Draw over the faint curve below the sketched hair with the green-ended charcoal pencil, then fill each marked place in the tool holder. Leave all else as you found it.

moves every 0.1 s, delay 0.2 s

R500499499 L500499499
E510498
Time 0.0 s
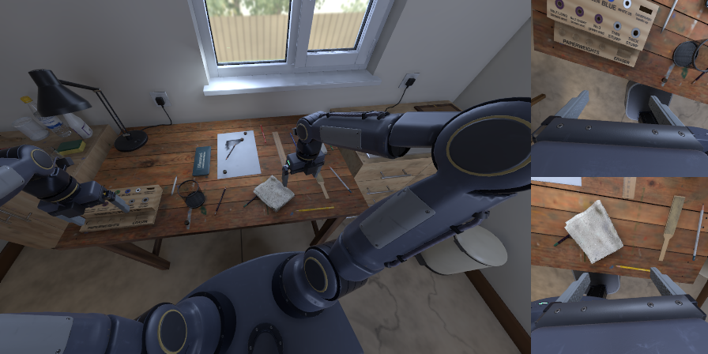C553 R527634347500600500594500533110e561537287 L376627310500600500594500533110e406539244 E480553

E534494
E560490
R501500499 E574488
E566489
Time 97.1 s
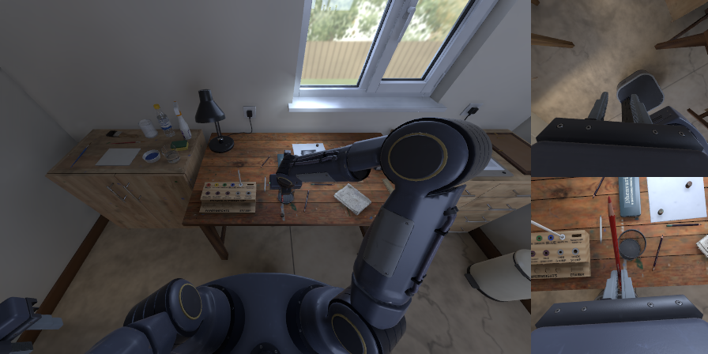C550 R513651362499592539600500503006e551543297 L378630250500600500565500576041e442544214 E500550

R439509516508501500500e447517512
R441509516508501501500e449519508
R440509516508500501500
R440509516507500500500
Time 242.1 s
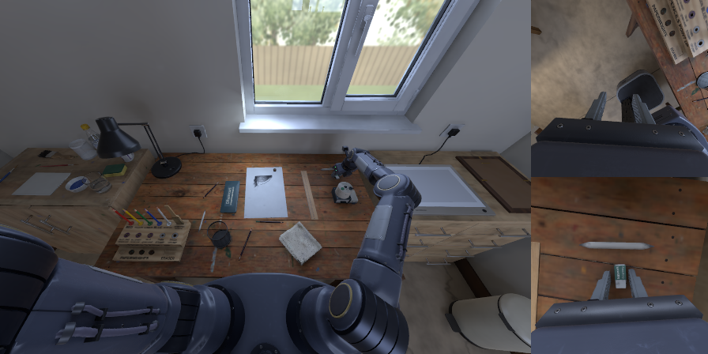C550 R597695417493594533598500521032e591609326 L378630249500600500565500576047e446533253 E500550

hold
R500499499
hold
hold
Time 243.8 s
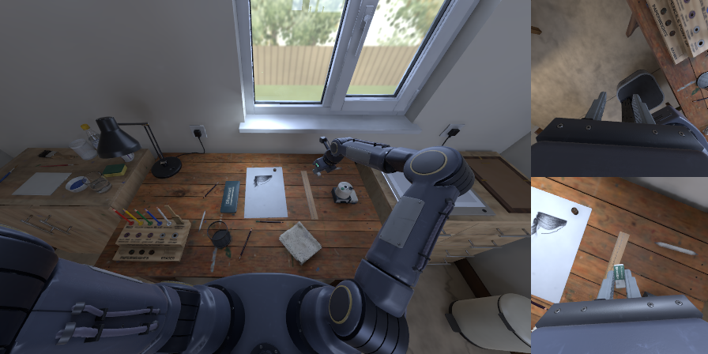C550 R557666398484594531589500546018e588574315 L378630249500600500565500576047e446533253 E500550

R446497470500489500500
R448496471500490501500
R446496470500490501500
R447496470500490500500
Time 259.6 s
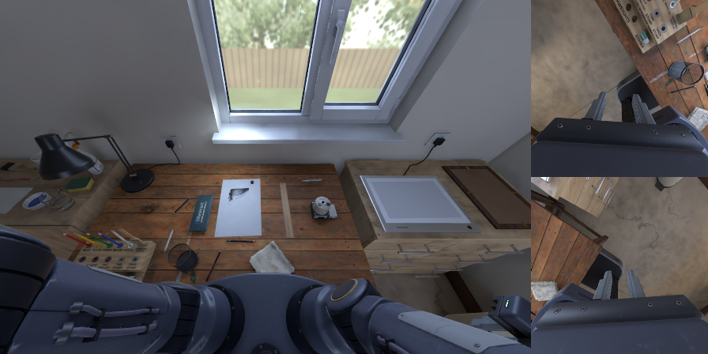C549 R613629249500600501564500423027e546535235 L378630249500600500565500576047e446533254 E500550

hold
L498501503500501500497
L487505521500504500500
L474509540500508500500
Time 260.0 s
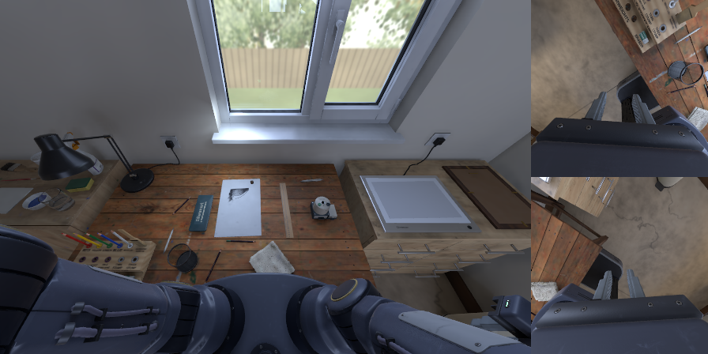C550 R613630249500600500564500423027e545535234 L378630249500600500565500576047e446533254 E500550

L468512550500510500500
L470512550500510500495
L472511552501510500500
L476511553501510501500
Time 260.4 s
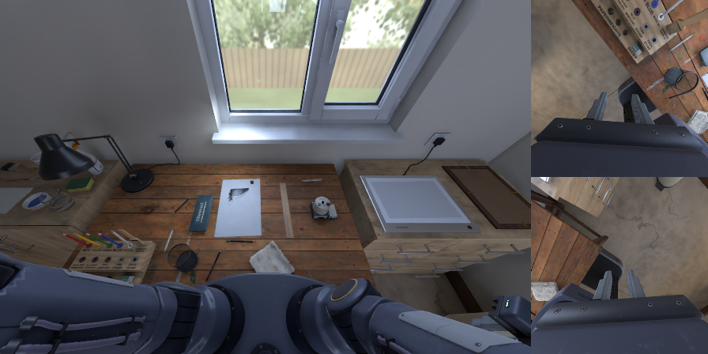C550 R613630249500600500564500423027e545535234 L369633263500600500572500569044e435533254 E500550

L484511555500509501500
L492511558500508500500
L496510558501507500500
L498511560501507501500
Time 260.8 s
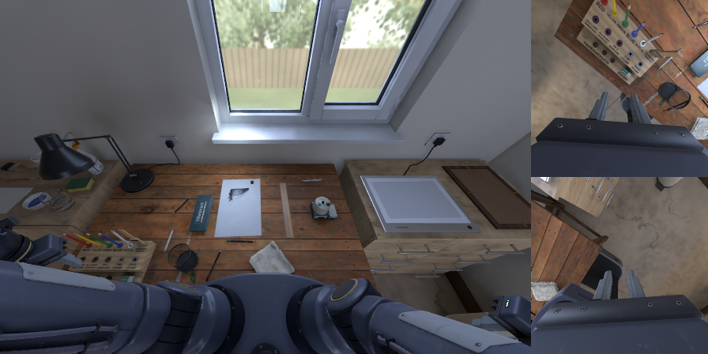C550 R613630249500600500564500423027e545535234 L360638283500600500581500559039e417537256 E500550

L500511558500507501500
L503510556500507500500
L510510555501507500500e476518522
L517510555501506500500
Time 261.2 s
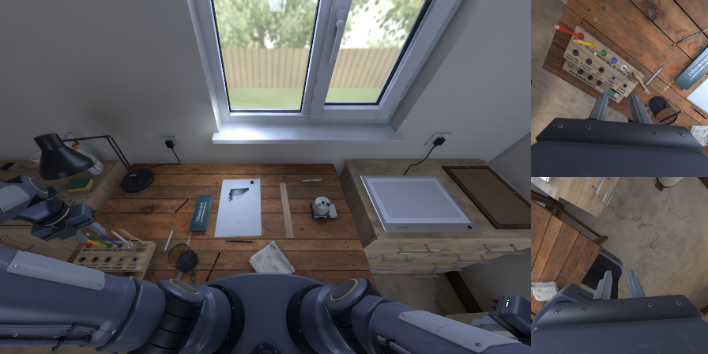C550 R613630249500600500564500423027e545535234 L358643312500600499587500549039e404544264 E500550

L522510553501506500500
L526510553500506500500
L527511552500506501500
L528511552501507501500
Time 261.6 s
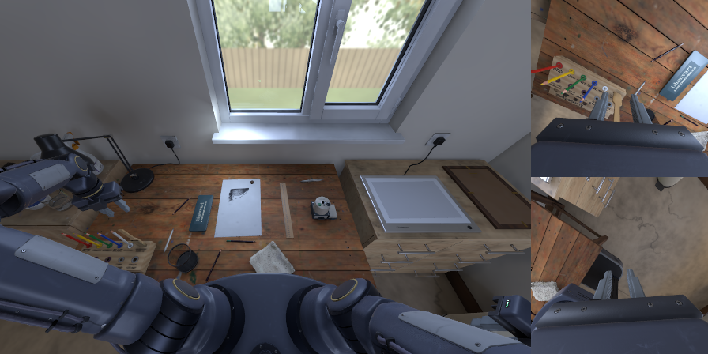C550 R613630249500600500564500423027e546535234 L365648336501600500592500540039e395552274 E500550

L530510550501507500500
L533510547500506500500
L538510542500506500500
L544511538501506500500e508517531
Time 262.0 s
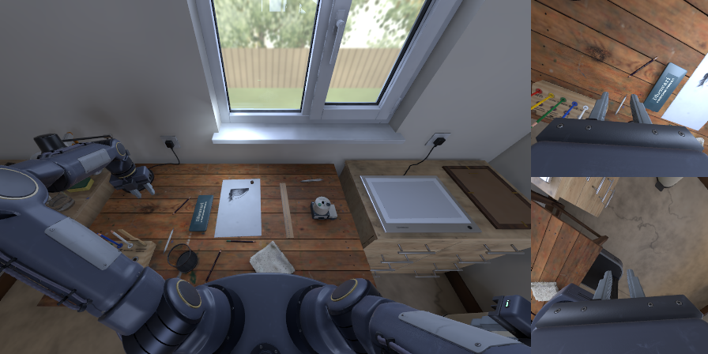C550 R613630249500600500564500423027e545535234 L377653358500600500595500531039e393560290 E500550

L546510535501505500500e510516529
L547510534501505500500
L547510533501506500500
L548510534500506500500
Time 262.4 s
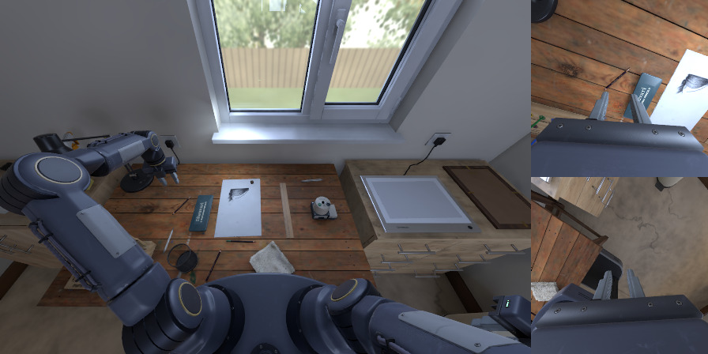C550 R613629249500600500564500423027e545535234 L395658376500600500597500523039e397567304 E500550

L547510531500505500500
L550510528501505500500
L552510521501505500500
L555510516500504500500
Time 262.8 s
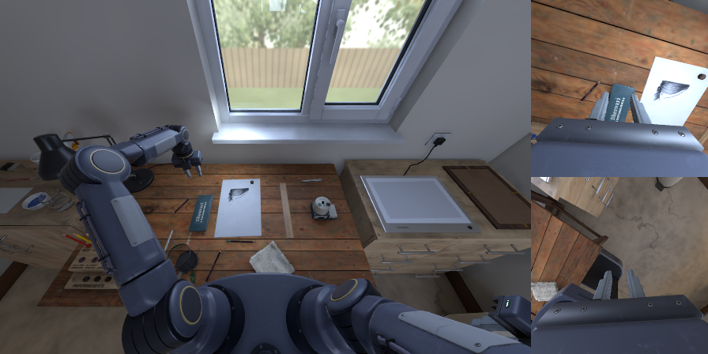C550 R613630249500600500564500423027e545535234 L416662390500600499599500514039e407575318 E500550

L557510513500504500500e528515520
L558510512501504500500
L558510511501504499500
L558510511500504500500
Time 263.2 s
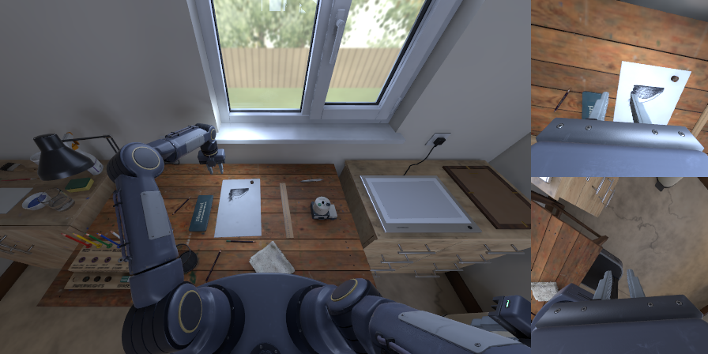C550 R613630249500600500564500423027e545535234 L436667398500600499600500509039e419581328 E500550

L554511511500503500500
L550512510501503500500
L536515506
L520517503500502500500
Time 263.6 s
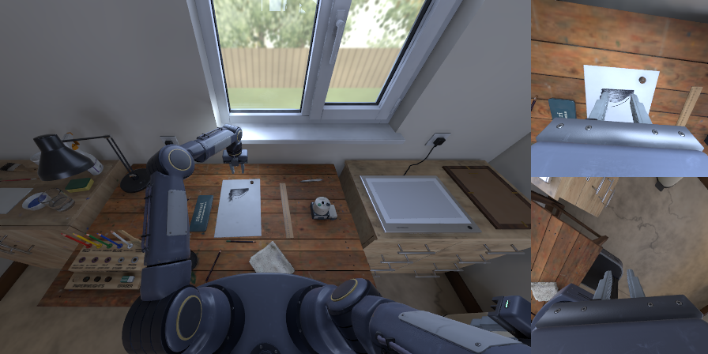C550 R613630249500600500564500423027e545535234 L464672403500600499600500502039e435589335 E500550

L508513502500501499500
L504507501
L502502500
L501501499
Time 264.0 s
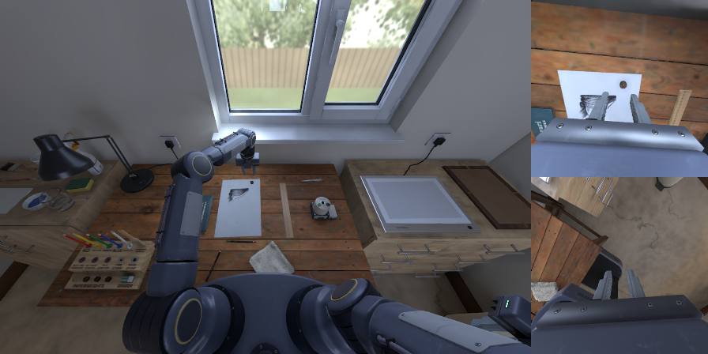C550 R613630249500600500564500423027e545535234 L475679405500600499600500500039e444597338 E500550

hold
hold
hold
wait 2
L498499498
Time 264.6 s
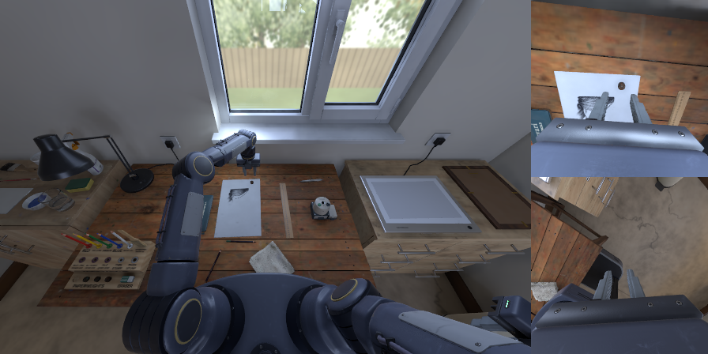C550 R613630249500600500564500423027e545535234 L476680406500600500600500500039e444597338 E500550

hold
hold
hold
L501513499
L503527499500500500496
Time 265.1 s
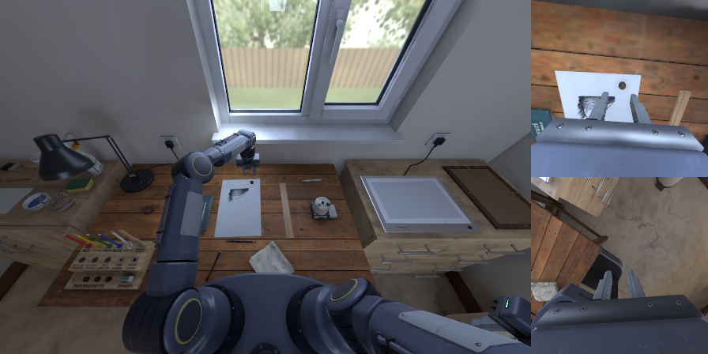C550 R613630249500600500564500423027e545535234 L476680405500600500600500500039e444597338 E500550

L503531498
L502527499501500500493
L501522499
L500515499
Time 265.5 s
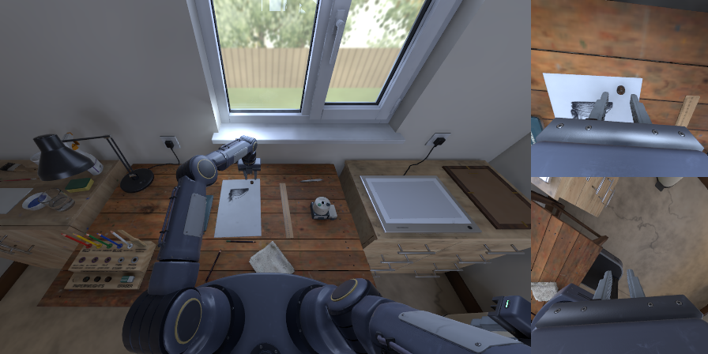C550 R613630249500600500564500423027e545535234 L477689405500600499600500500039e445602339 E500550

L500507499
hold
L500499499
L500499499500500500468
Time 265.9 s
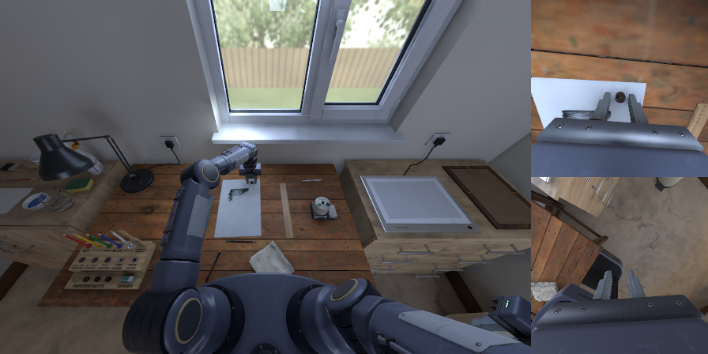C550 R613630249500600500564500423027e545535234 L477696405500600500600500500032e446607340 E500550

hold
hold
hold
hold
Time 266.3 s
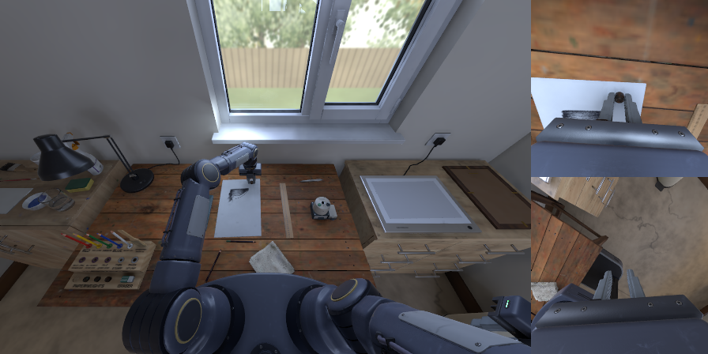C550 R613630249500600500564500423027e545535234 L477696405500600500600500500018e447607340 E500550

hold
L498487497
L494474494e488480497
L486468484e476467493
L478469472
L470469463
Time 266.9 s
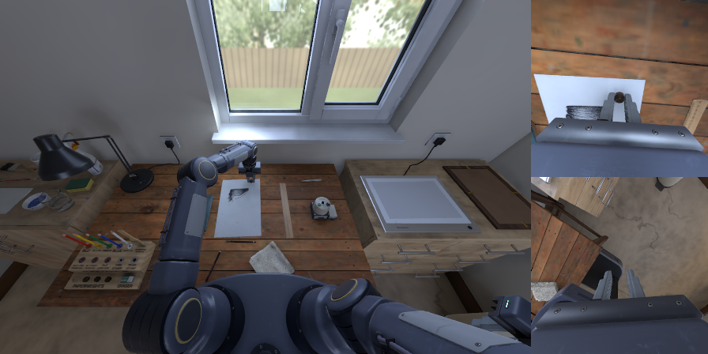C550 R613630249500600500564500423027e545535234 L476691404500600500600500500017e444602339 E500550

L466471457
L463472454
L463473454
L463474455
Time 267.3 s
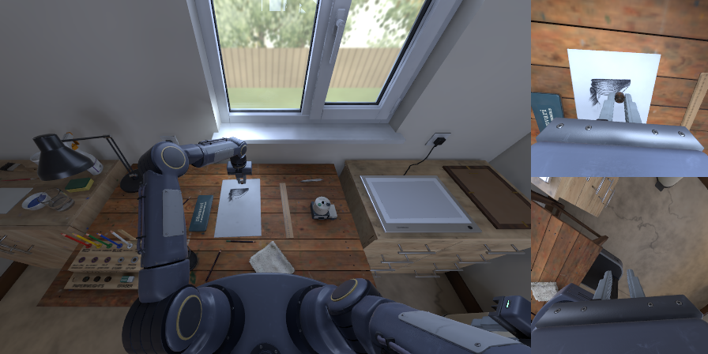C550 R613630249500600500564500423027e545535234 L465678390500600501600500500017e429581331 E500550

L463473454e470466460
L464473455e472469457
L464473455
L465473455
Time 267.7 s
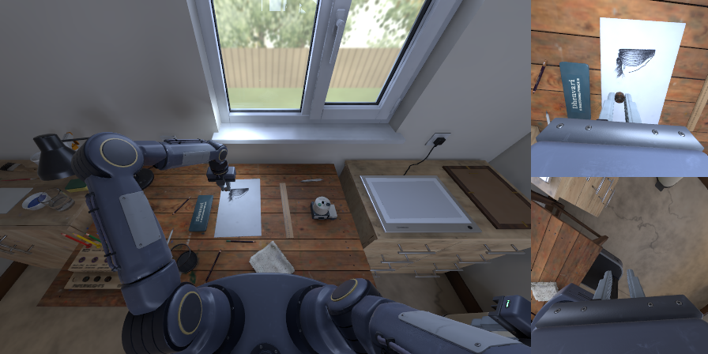C550 R613630249500600500564500423027e545535234 L449667371500600501600500500017e415564315 E500550

L465473455
L463473455
L464473455
L464472455
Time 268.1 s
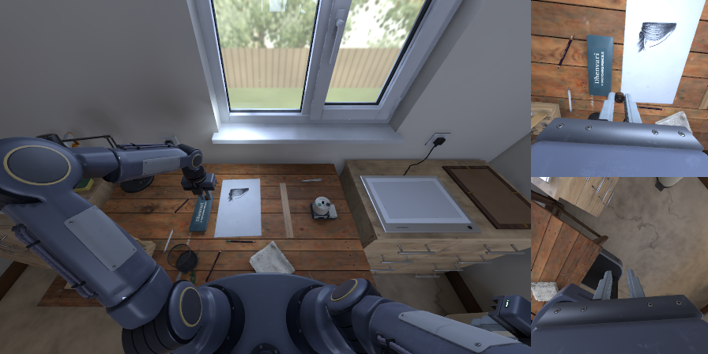C550 R613630249500600500564500423027e545535234 L436657354500600501600500500017e407551293 E500550

L465473455
L464473456
L464474457
L462477457
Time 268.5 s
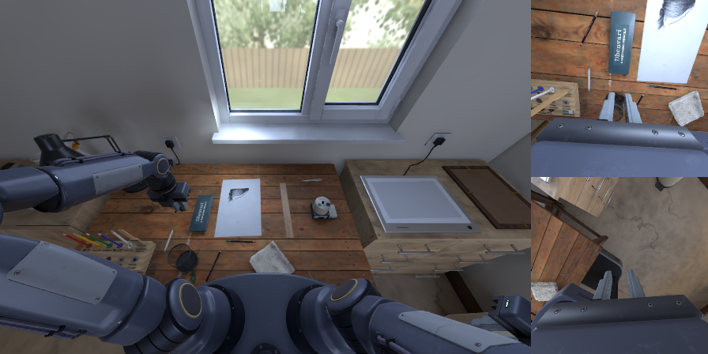C550 R613630249500600500564500423027e545535234 L418644332500600501600500500017e410541268 E500550

L461485461
L456498469
L451512476
L449522481
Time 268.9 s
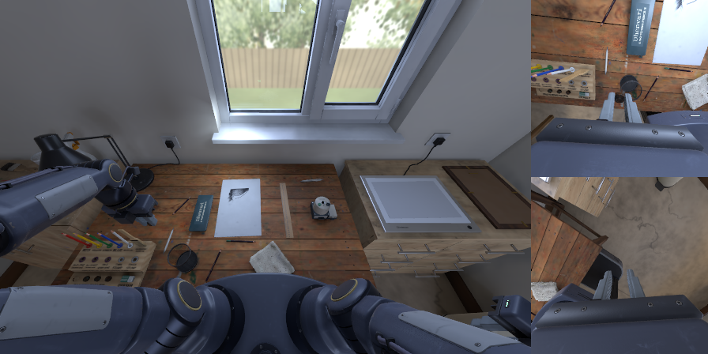C550 R613630249500600500564500423027e545535234 L402634315500600501600500500017e422536250 E500550

L448526483
L445528483
L446528484
L446528484
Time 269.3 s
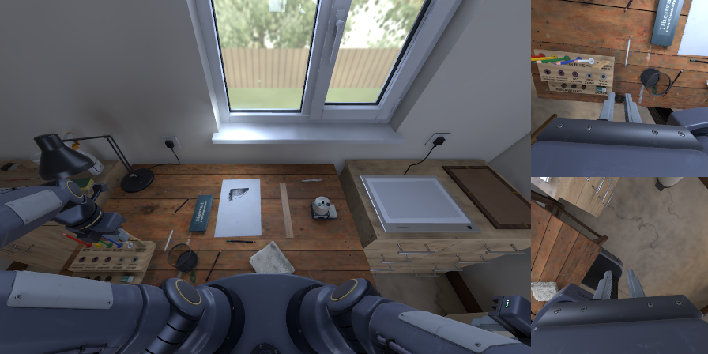C550 R613630249500600500564500423027e545535234 L380642305501600500600499500017e418537255 E500550

L446528484
L446529483
L447529483e461527512
L447528484
